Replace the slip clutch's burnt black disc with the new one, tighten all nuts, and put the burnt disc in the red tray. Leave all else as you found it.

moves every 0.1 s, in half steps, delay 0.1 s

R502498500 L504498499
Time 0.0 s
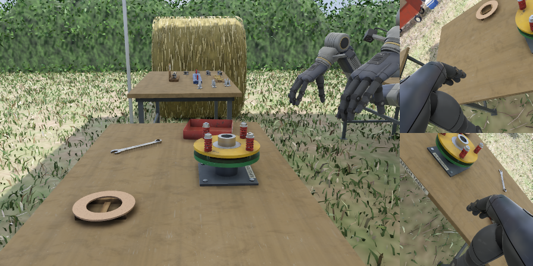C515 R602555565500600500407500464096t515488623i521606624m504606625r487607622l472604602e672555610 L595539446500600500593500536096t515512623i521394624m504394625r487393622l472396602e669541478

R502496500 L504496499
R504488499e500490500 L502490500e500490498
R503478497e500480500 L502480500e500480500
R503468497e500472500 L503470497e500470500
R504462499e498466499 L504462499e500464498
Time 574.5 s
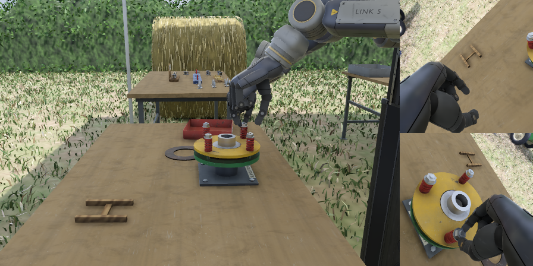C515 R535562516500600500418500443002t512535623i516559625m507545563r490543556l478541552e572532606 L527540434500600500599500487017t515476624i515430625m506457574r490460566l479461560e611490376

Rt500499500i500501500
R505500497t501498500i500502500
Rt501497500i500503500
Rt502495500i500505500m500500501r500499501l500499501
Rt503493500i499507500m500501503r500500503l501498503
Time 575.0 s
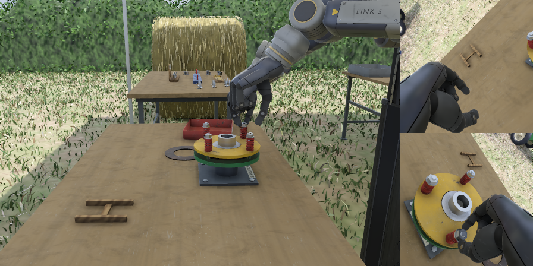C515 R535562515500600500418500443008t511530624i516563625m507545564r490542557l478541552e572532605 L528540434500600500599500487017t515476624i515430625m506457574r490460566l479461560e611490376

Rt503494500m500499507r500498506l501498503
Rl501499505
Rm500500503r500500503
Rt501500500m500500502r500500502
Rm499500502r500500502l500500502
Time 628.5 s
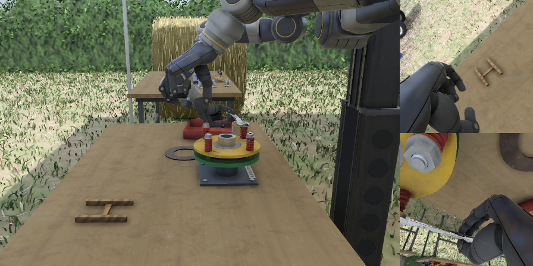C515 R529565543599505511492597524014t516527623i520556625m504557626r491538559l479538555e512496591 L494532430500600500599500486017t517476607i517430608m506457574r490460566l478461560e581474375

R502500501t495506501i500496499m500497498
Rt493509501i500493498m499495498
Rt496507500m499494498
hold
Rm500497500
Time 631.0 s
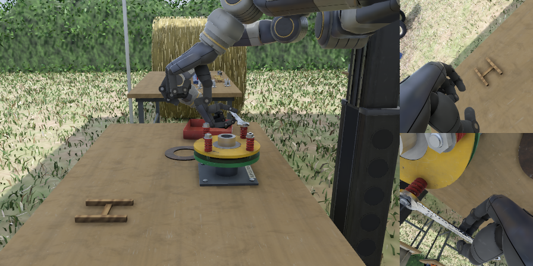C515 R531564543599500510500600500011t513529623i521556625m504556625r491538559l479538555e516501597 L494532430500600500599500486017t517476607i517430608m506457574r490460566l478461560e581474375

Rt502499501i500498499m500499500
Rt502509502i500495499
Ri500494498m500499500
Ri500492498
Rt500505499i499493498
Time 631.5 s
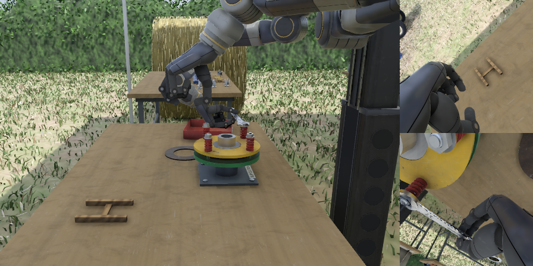C515 R531564542599500510500600500004t515535625i521552624m504555625r491538559l479538555e516501597 L494532430500600500599500486017t517476607i517430608m506457574r490460566l478461560e581474375

Rt500507497i498492497
Rt500509496
Rt501511495i499494497
Rt502513495i501496498
Rt502514496i502497498
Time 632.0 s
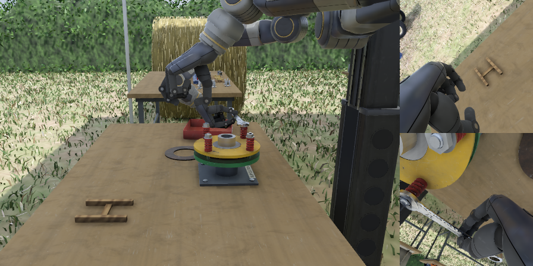C515 R531564542599500510500600500002t514536624i520552625m504555625r491538559l479538555e516501597 L494532430500600500599500486017t517476607i517430608m506457574r490460566l478461560e581474375

hold
hold
Rt500498501i499496499
Rt500494501i497497500m500498499
Rt502487500m500497498
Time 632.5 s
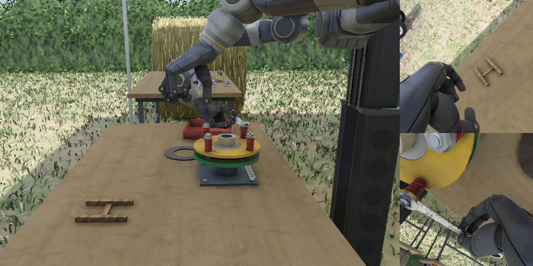C515 R531564543599500510500600500002t515539624i522556625m504556626r491538559l479538555e516501597 L494532430500600500599500486017t517476607i517430608m506457574r490460566l478461560e581474375

Rt504490498i498498500
Rt501490499i500499500m499500500
Rt498498500i501501500m500502501
Rt498501500i503504500m500503501
Ri504506500m500501500
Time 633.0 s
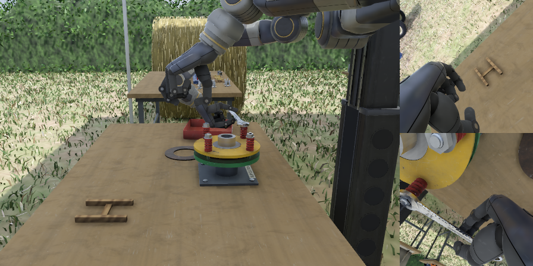C515 R531564542599500510500600500015t517525623i520555626m504555625r491538559l479538555e516501597 L494532430500600500599500486017t517476607i517430608m506457574r490460566l478461560e581474375

hold
Ri501500500m500497499
Ri498497500m501495499
Ri498496500m501494499
Rm501495499
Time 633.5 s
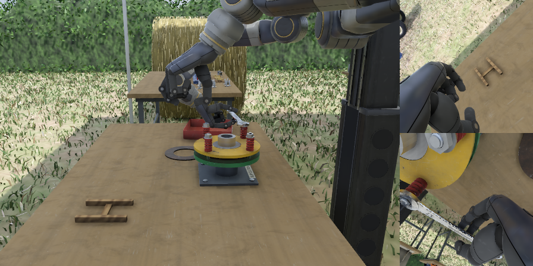C515 R531564542599500510500600500015t516528623i523559626m504556625r491538559l479538555e516501597 L494532430500600500599500486017t517476607i517430608m506457574r490460566l478461560e581474375

hold
Rm500500499
Rm499503499
R498500499500494500500m498506499
R493500496500490500500m498505499
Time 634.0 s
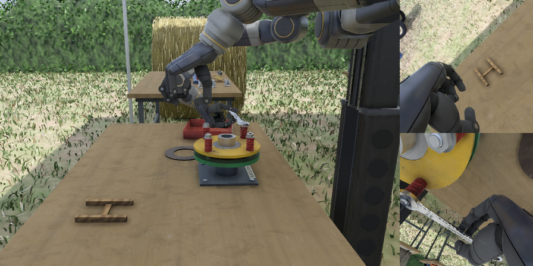C515 R531564542599500510500600500013t516528623i521556626m504555625r491538559l479538555e516501597 L494532430500600500599500486017t517476607i517430608m506457574r490460566l478461560e581474375

R493500498500492500500i499499499m498503500
Ri499497499m500499501
R502498501i499495498m501497501
Ri499494498m502497501
hold
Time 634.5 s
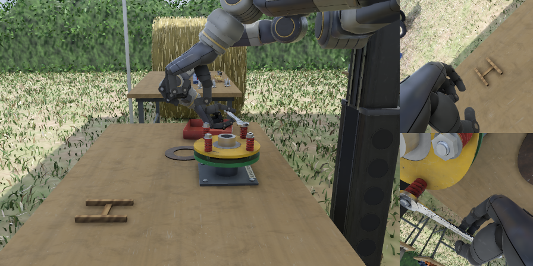C515 R529564542599500515500600500014t516528623i521556625m503558625r491538559l479538555e515502594 L494532430500600500599500486017t517476607i517430608m506457574r490460566l478461560e581474375

Ri500496499
Ri501499500m500499500
R500500502i502501501
Ri503502501
Ri502503500
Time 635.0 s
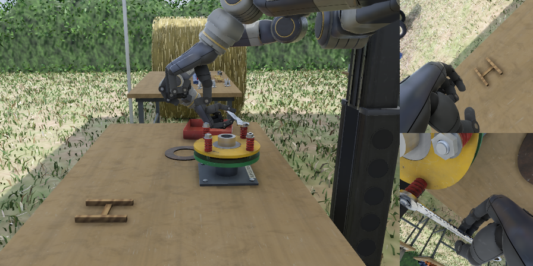C515 R529564542599500515500600500013t516528623i521555625m504556626r491538559l479538555e515502594 L494532430500600500599500486017t517476607i517430608m506457574r490460566l478461560e581474375

Ri500502500
Ri498501499m500499499
Ri498499500m500499498
R500500502500498500500m500498498
R498500500500496500500m500497498
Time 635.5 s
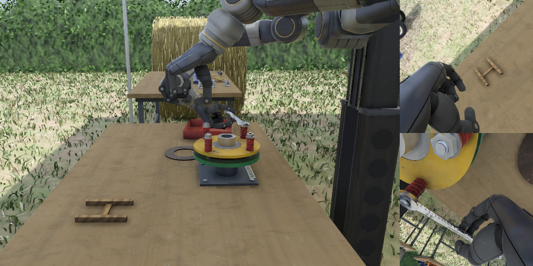C515 R529564542599500516500600500014t516528623i521557626m504556625r491538559l479538555e515502594 L494532430500600500599500486017t517476607i517430608m506457574r490460566l478461560e581474375

R498500499500494500500i500499500m500497499
Rm500497500
Rm501497501
Rm501498501
Rm501499501
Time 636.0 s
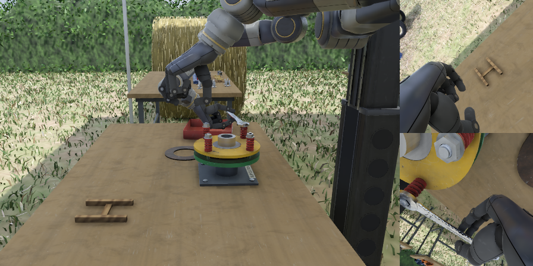C515 R528564542598499519500600500013t516528623i521556626m504555626r491538559l479538555e514502592 L494532430500600500599500486017t517476607i517430608m506457574r490460566l478461560e581474375

Rm500500499
Rt499501501i499494497m499502499
Rt500514500i500493497
Rt501516499i500491496m500492495
Rt502518497i500489495
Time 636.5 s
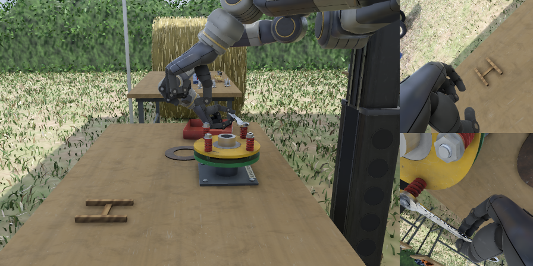C515 R528564542598500518500600500005t515535624i521552624m504556625r491538559l479538555e514502592 L494532430500600500599500486017t517476607i517430608m506457574r490460566l478461560e581474375

Rt503522494i499487494m501494495
Rt502523492m501492494
Rm501490493
R502498500t501522492i497486493m500488492
Rt500522492
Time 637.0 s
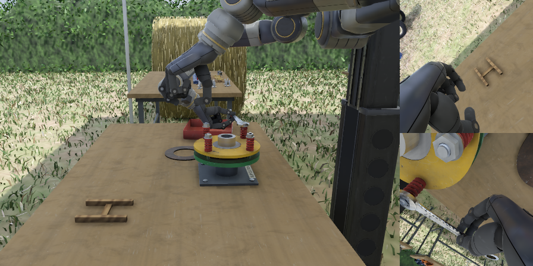C515 R528564542598499518500600500000t516538625i523553624m506553622r491538559l479538555e514502592 L494532430500600500599500486017t517476607i517430608m506457574r490460566l478461560e581474375

Rm500488492
hold
hold
hold
R516500506499514502500e514494523
R531500511499530502500e533494550
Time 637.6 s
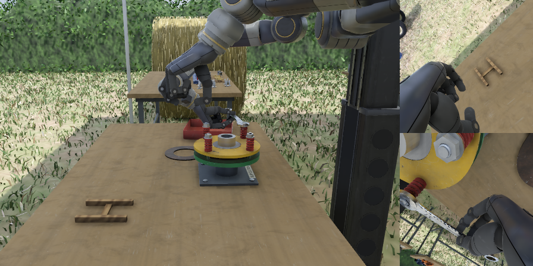C515 R528564542598499518501600500000t516537625i525552624m502551621r491538559l479538555e514502592 L494532430500600500599500486017t517476607i517430608m506457574r490460566l478461560e581474375

R538498511500536500500
R541498509500534500500
R547498505500534500500
R548498503500534500500
R549498500500534500500
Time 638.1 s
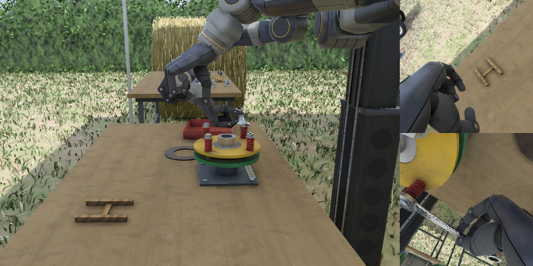C515 R536564543599500487500600500000t515536626i524551623m503550620r491538559l479538555e526501607 L494532430500600500599500486017t517476607i517430608m506457574r490460566l478461560e581474375

R550500496500534500500e558498544
R550500492500534498500
R549498490500534498500
R550496486500534500500
R551496481500534500500
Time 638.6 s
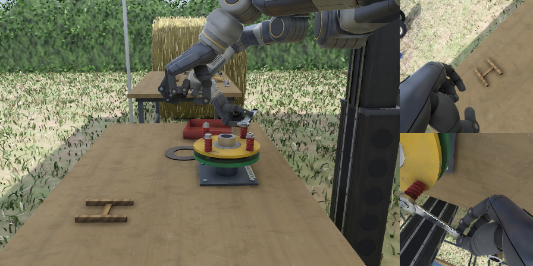C515 R545565542589500455500600500000t515535626i524550623m503550619r491538559l479538555e543501620 L494532430500600500599500486017t517476607i517430608m506457574r490460566l478461560e581474375

R550498478500534500500
R546498477500534500500e567492523
R536498477502534500500t504517493m500503503r499500501e564492517
R537498475502534500500r499499502e569496514
R540496470500536500500t504518493r498498504e573494511
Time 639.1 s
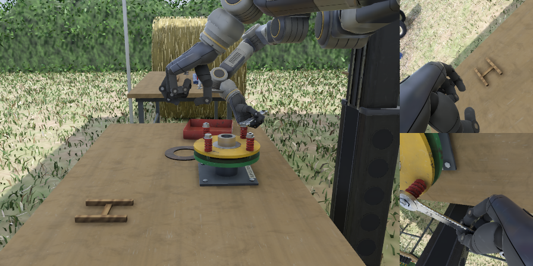C515 R553565537570500429500600500000t515543624i523547622m504546618r490538557l479538554e562500626 L494532430500600500599500486017t517476607i517430608m506457574r490460566l478461560e581474375

R539496466500534500500t505519493m501501501r499498505
R528496473500522498500t506520492r499499506
Rr500499507
Rt506520492
Rt507521492r501500507
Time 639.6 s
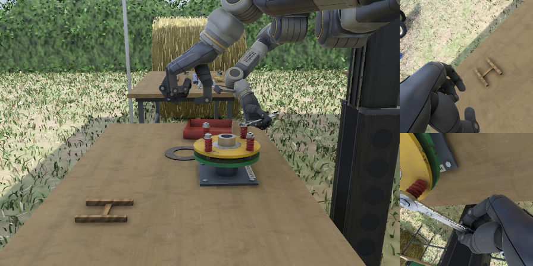C515 R557565532553500415499600499000t515543624i524547622m505548620r489537558l478538555e575499628 L495532431500600500599500486017t517476607i517430608m506457574r490460566l478461560e581474375

R513496485502504500500t505521492r501501506
R519496477502516500500r501501505
R526498465500528500500r501501503
R527498460500532498500t505522491r500500502
R525496459500530498500r499500501
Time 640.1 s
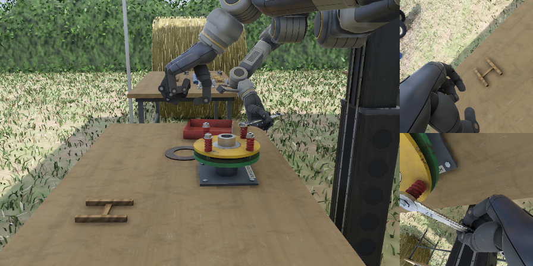C515 R559565530545500411499600500000t515543625i524548622m505548620r491538559l479538555e581499628 L494532431500600500599500486017t517476607i517430608m506457574r490460566l478461560e581474375

R517496467500520498500r498498501
R511496477t506522491r497497501
hold
hold
R502494491502484500500
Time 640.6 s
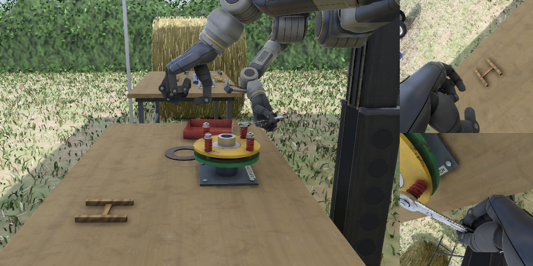C515 R560565527533500406499600499000t515543625i524548622m505548620r489538557l478538554e588498627 L494532431500600500599500486017t517476607i517430608m506457574r490460566l478461560e580474375

R496490501502462500500
R492490508501454498500r502501501
R489492515501458498500r503502500
R493496514500476500500t505520491r502501500
R499498506500492500500i496489494
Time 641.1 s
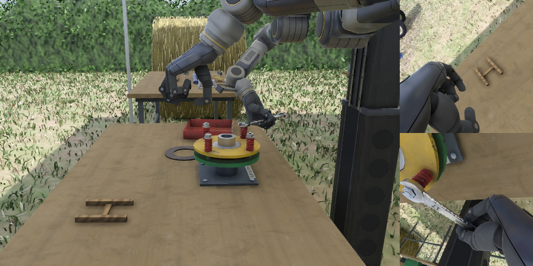C515 R560563529560500420500600500000t515546624i524549623m505550620r490538559l479538555e570500627 L494532430500600500599500486017t517476607i517430608m506457574r490460566l478461560e580474375

Ri496488494r499499500
R502500501
Rt504518492i493489494
Rt504515494i495492496m500501502
Rt501490500i502507503m499505504
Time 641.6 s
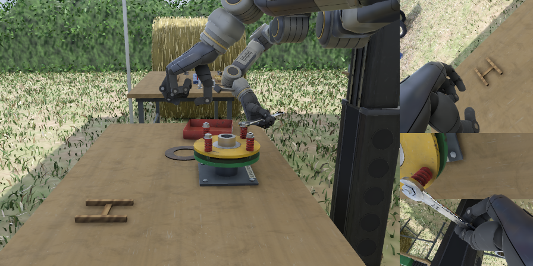C515 R560563530563500422501600500000t516548623i527548622m505550621r490537559l479538555e568500627 L495532430500600500599500486017t517476607i517430608m506457574r490460566l478461560e580474375

Rt501491500i502510504m499505504
Rt501489500i502511504
Rt498483501i499508502
Ri496500500
Ri496496499
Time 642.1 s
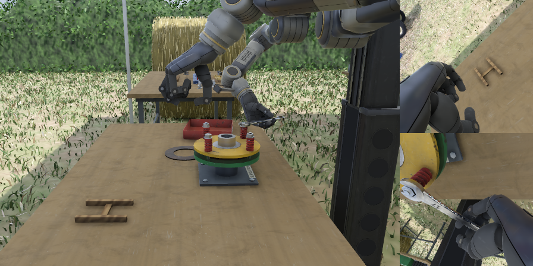C515 R559563530563500422500600500009t516535624i529562627m504555625r490537559l479538555e568500627 L494532430500600500599500486017t517476607i517430608m506457574r490460566l478461560e580474375

Ri498496499
Ri499498499
hold
hold
hold
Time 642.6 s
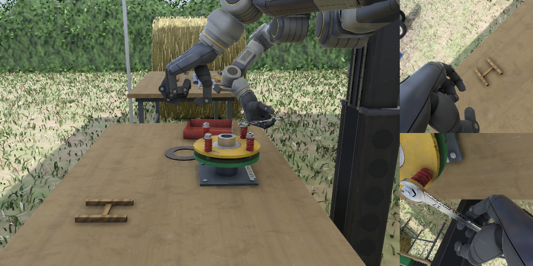C515 R559563530563500422500600500017t515526624i525560626m504556625r490537559l479538555e568500627 L494532430500600500599500486017t517476607i517430608m506457574r490460566l478461560e580474375

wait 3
R504500501
hold
hold
R502500500503500503500
R502500500513500511500
R502498500523500519500
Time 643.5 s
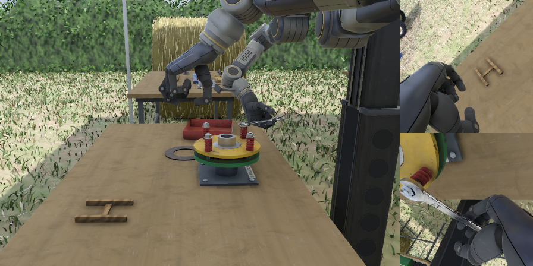C515 R560563530563501422500600501017t515526624i525560626m504556625r490537559l479538555e569500627 L494532430500600500599500486017t517476607i517430608m506457574r490460566l478461560e580474375

R504498499526500522500
R502500500528500524500e462446495
R502500500528500524500
R500498500526500522500
R497498505524500521500
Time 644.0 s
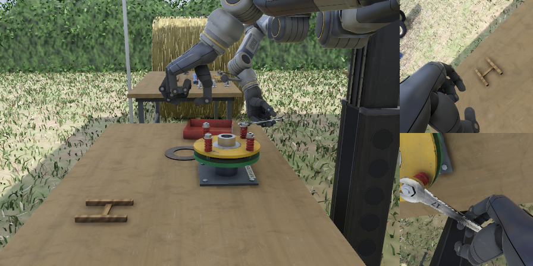C515 R560564530560533427480595525017t515526624i525560626m504556625r490537559l479538555e560487627 L495532430500600500599500486017t517476607i517430608m506457574r490460566l478461560e580474375

R494498510521502518500e468468487
R493498512i499499500e488476493
R491498514500500498500
R490500517487500489500m501499500
R491502514477500481500m501498499
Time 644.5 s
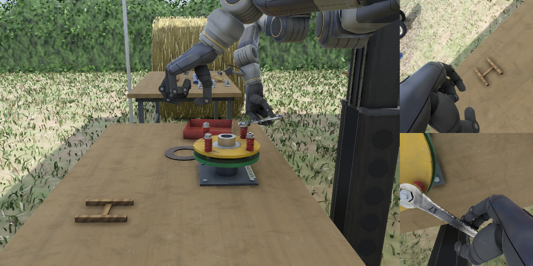C515 R558564532555548432470588538017t515526624i524559626m504557626r490537559l479538555e555480624 L494532430500600500599500486017t517476607i517430608m506457574r490460566l478461560e580474375

R496504509472500478500m501497498
R499504504472500476500m500496497
R500504502472500476500m500495497
R500504502472500478500m499496498
R500504502475500483500m499497499
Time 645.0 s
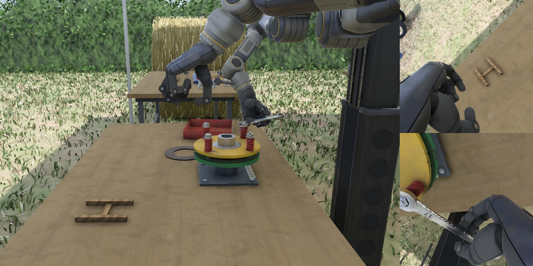C515 R556564534562518423489598514016t515526624i524559626m505555624r490537559l479538555e565490628 L494532430500600500599500486017t517476607i517430608m506457574r490460566l478461560e580474375

R502502500482500486500m499499501
R502500500490498492500m499501502
Rm500502503
R502500500500500500500m501503502
Rm502501500
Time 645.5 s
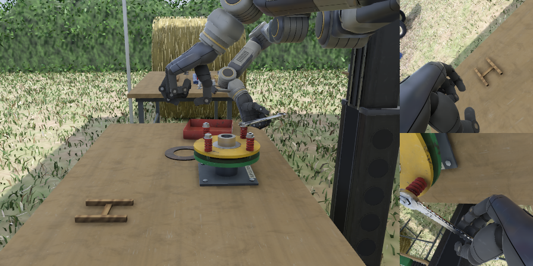C515 R556564534563500422500600499017t515526624i524559626m503556627r490537559l479538555e568498628 L494532430500600500599500486017t517476607i517430608m506457574r490460566l478461560e580474375

Rm503500498
hold
Rm501499498
hold
Rt500512500i496494498m499502498
